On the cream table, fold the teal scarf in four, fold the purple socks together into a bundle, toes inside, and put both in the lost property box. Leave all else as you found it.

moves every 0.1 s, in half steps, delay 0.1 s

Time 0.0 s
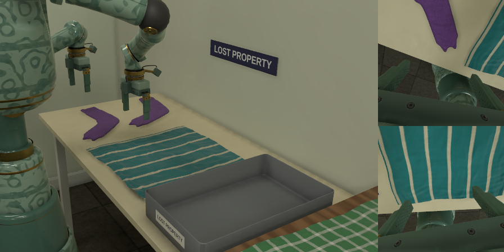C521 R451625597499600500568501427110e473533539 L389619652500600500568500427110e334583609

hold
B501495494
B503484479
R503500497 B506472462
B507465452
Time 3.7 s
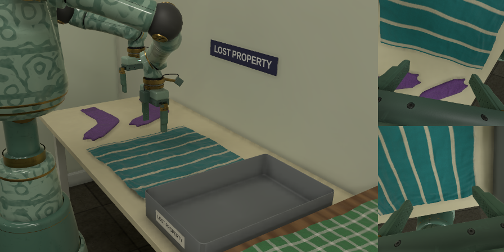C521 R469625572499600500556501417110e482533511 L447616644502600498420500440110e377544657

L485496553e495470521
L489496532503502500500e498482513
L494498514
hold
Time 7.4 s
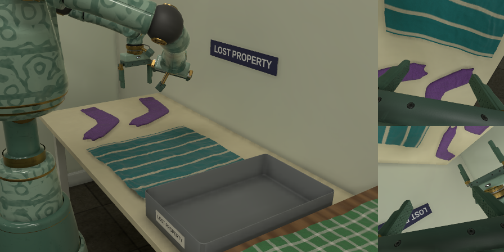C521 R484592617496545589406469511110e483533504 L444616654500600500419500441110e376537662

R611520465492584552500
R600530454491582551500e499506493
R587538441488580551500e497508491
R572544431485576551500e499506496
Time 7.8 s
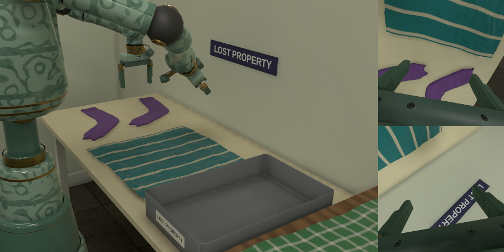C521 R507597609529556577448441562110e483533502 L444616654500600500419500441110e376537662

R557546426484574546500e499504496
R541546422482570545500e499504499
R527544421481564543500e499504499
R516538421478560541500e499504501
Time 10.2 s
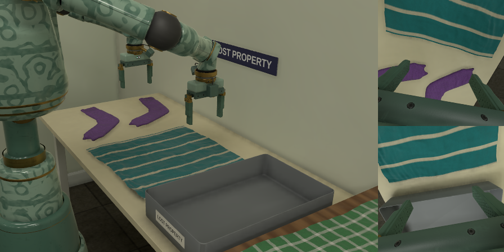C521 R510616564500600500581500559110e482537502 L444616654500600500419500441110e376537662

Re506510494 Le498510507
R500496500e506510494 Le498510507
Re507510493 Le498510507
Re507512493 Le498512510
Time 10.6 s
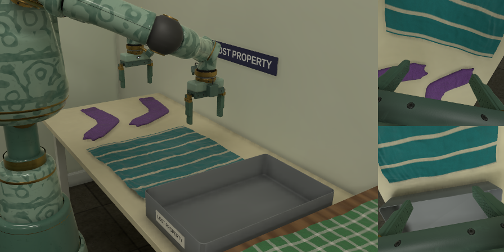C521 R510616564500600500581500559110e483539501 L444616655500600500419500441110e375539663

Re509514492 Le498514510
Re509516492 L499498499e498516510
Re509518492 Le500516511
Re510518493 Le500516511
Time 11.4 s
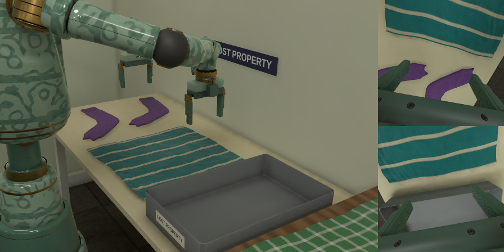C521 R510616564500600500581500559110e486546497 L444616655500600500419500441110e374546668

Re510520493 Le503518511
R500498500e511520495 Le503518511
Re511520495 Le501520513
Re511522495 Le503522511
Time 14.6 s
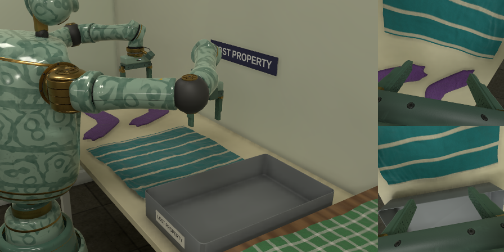C521 R510620564500600500581500559081e499573493 L445621654500600500419500441086e378570681

R500612503500498500480 L520612486501500501480
R497618503 L520622483
R499618501500500500491 L519622485500500500491
R499612501 L514614489
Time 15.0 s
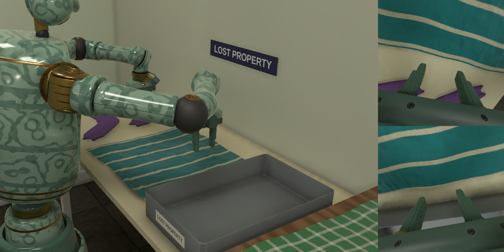C521 R510645565499600500581501559046e499585493 L449645651499600500419499441046e383584679

R499602501 L510602493
R499580501 L504580496
R499558499 L500560497
R499548499 L500548500
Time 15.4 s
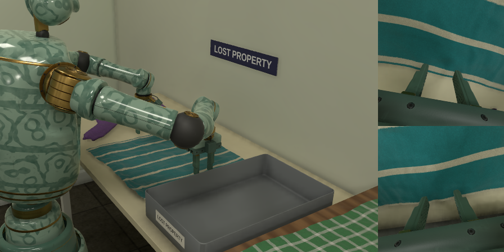C521 R510665565499600500581501559046e497597495 L451665649499600500419499441046e385597676

R499542499 L500542500
R500524500499500499500 L500526500
hold
hold
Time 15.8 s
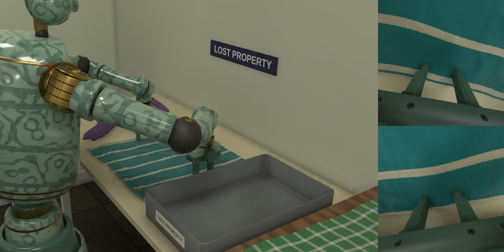C521 R510671565500600500581500559046e496601496 L451672649500600500419500441046e385602674

hold
R497508500500500500495 L499508499500500500495
R499510501500500500490 L499512499500500500490
R500510500500500503490 L499512499500500500490
R500510500499500501490 L499512501500500500490
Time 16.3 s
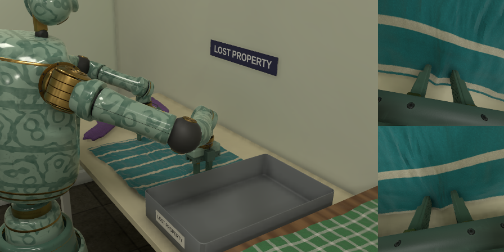C521 R510671565500600500581500559036e496601496 L451672649500600500419500441036e385602674

R500510500500500500490 L500512500500498500490
R497510500500500500490 L500512500500498500490
R499510499499500501490 L499512501500500500490
R501510499499500501492 L499512501500500500492
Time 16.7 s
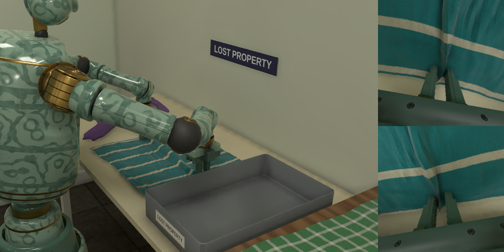C521 R510671566500600500581500559017e496601496 L451672649500600500419500441016e385602674

R501510499500500500494 L499512504500500500493
hold
L499512501
L499512501501500501495
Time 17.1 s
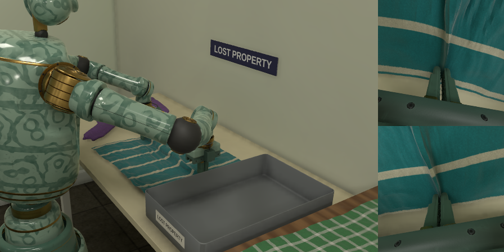C521 R510671565500600500581500559003e496601496 L451672649500600500419500441005e385602674

hold
hold
R506480503499502501500 L503484506500502500500
R511450506499504501500 L508452509
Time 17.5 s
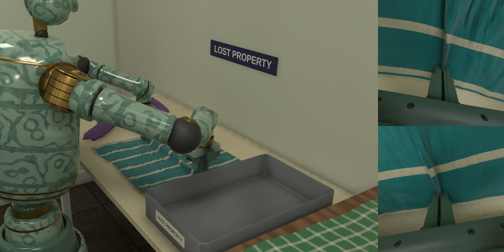C521 R510671565500600500581500559003e496601496 L451672649500600501419500441002e385602674

R518412513500504500500 L517412514500504500500
R521392516500504500500 L519390517500506500500
R528386520500504500500 L528386523
R533390526 L533392529
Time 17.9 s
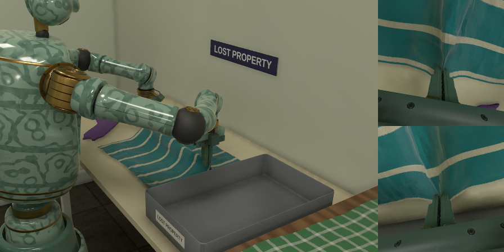C521 R513655568500600500582500557003e498593497 L455656652500600501417500444002e387593676

R539394532 L540394533
R543396533 L543396536
R545398535 L547398541
R547400538 L549400542
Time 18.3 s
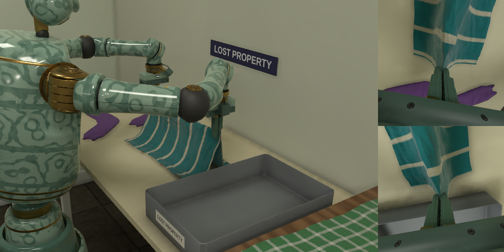C521 R522631574499600500583501556003e500581505 L463633659500600500417500444002e393580675

R549404539 L549404545
R545410538 L546410545
R532434527 L533434535
R517466514 L517466520
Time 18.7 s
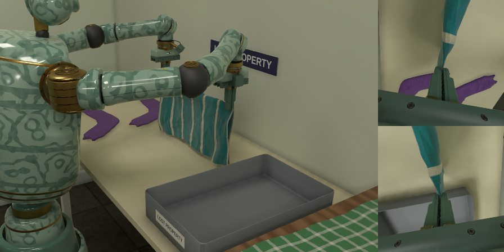C521 R532610583499600500583501556003e499569520 L474612669500600500417499444002e403568668

R492510497 L490512501
R466550480 L465550484
R447576465 L445576469
R437586455 L434586461
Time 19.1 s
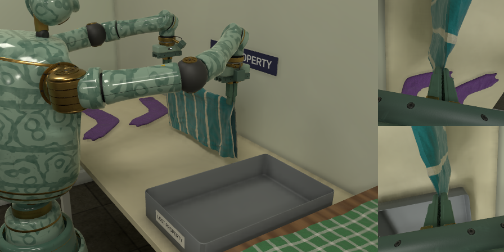C521 R531611583499600500583501556003e499569520 L473612669500600501417501444002e401569669

R430588451 L429588455
R426586449 L426586452
R423584446 L425582450
R422582445 L420582449
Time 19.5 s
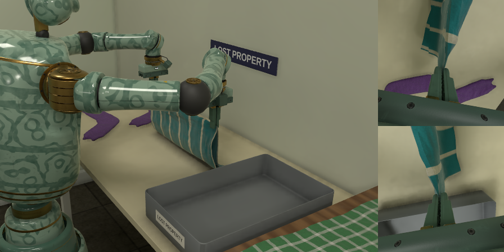C521 R517629574500600500583500556003e500579503 L459630660500600501417501444002e389579677

R420578443 L419580448
R419576445 L419576448
R420572446 L419572448
R423568446 L422570448
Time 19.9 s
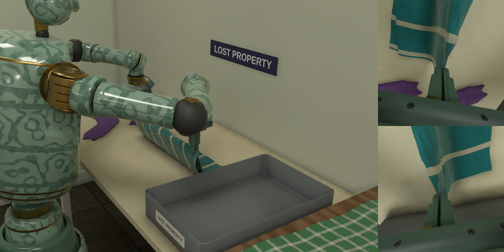C521 R500646563500600500583500556003e498588490 L443647649500600501417501444002e377587681

R430560451 L429562452
R437552458 L437552458
R440546461 L441546459
R441544462 L443544461
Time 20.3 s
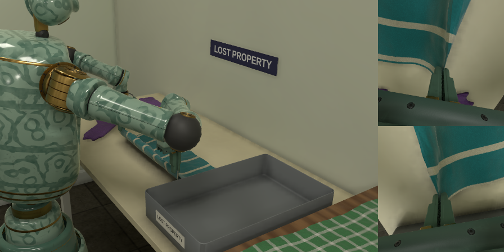C521 R486659553500600500583500556003e494594482 L428660639500600501417500444002e370595681

R446540464 L448540464
R452530471500500500538 L457532469500500500538
R472514482 L473514481
R490500493 L490500493
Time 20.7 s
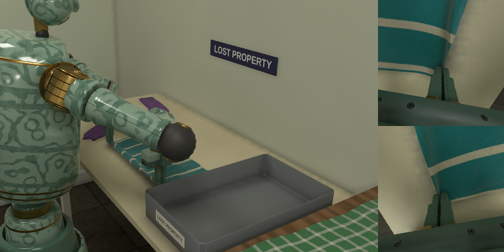C521 R475667546500600500583500556003e491598477 L417669632500600501417500444005e365600680

L499496499
hold
hold
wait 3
R504470501 L504470504
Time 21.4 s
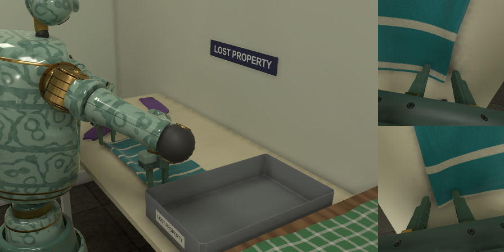C521 R473667545500600500583500556041e491598476 L416668631500600500417500444040e365600680

R513440507 L508440509
R522416520 L510414502500494500500
R528402537500500500503 L512402489500486500500
R527402557 L518402472499472501500
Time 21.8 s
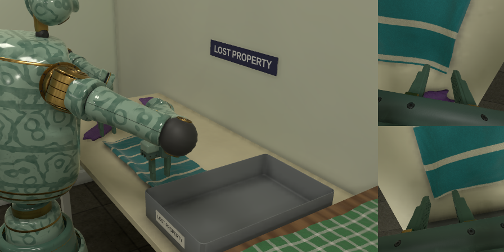C521 R476656547500600500583500556041e493592477 L418657632500600500418500443040e366593682

R523410573499500501504 L523410458499458501503
R518420585 L529420447500446500500
R515430596500500500504 L535430438500438500500
R512440602 L538442430497430500500
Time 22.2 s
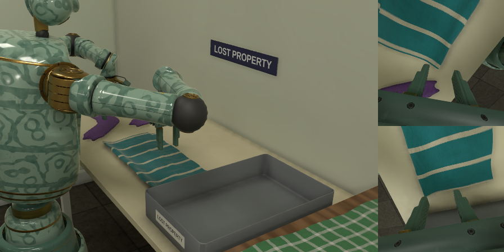C521 R481636562499600499583501556047e499582492 L423637624500600501438500421043e379579681

R509450608501500499503 L540450423497426500500e586438454
R508460612 L541458419499422499500e586440442
R508468615501500499504 L541468416499420499503
R505476617 L541476413497420500500
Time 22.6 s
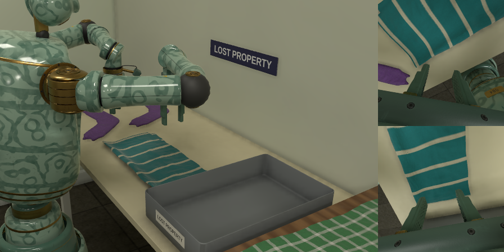C521 R484625586500600499583501556054e500575516 L431626608500600501488501401043e398564671

R503484616503500500503 L541482413497422500500
R502492598 L535490424499430499500
R501496576 L528494440499446499500
R501500544 L513498465499470499500e519490471
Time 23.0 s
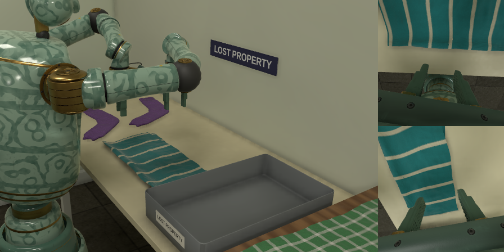C521 R485621609499600499583502556061e494573538 L440623590499600501544501410046e412552655

L504500487e506506497
R501502501 Le500506506
R501500499 L500500500499500499500
hold
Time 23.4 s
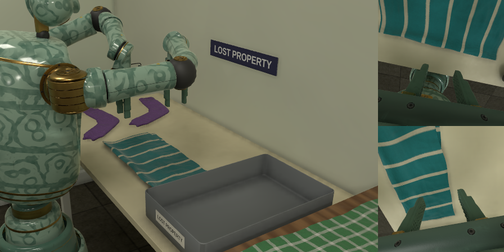C521 R485621615499600500583501556061e492573543 L442622586500600500556500417046e414551651

R500504500 L500502500
R499528504500502500500 L501526504501500499500
R498556507500504500505 L504556510501498496500
R498586510499504501500 L507584516504496493500
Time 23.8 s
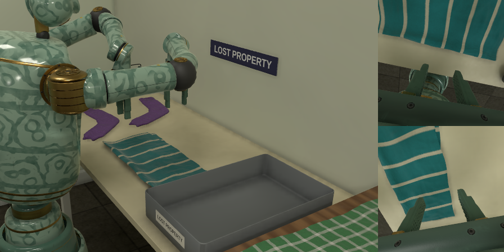C521 R485624616499600500583501556061e492575544 L442625586500600500556500417046e414552651

R497606514499504501508 L508602520506496492500e514570509
R495612515500504500500 L507610519506498492500
R496612513500506500500 L507610519504498490500
R497602508 L505600514504498493500
